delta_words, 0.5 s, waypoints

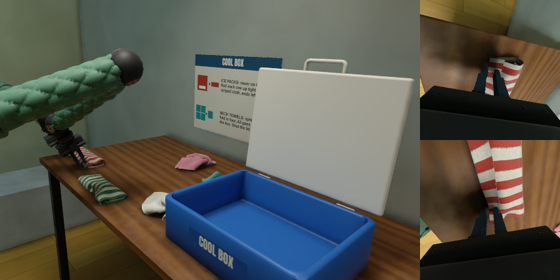R -565 499 1341, 32 91 27, 68 -42 60, 16. L -684 500 1477, 32 91 28, 68 -42 60, 16. Camera 525, 1 27 96, 100 -3 0

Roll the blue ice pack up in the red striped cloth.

R left 30 up 5 near 25 tipnear 12 tipleft 14 open 8 L left 30 up 6 near 26 tipnear 12 tipleft 14 open 8
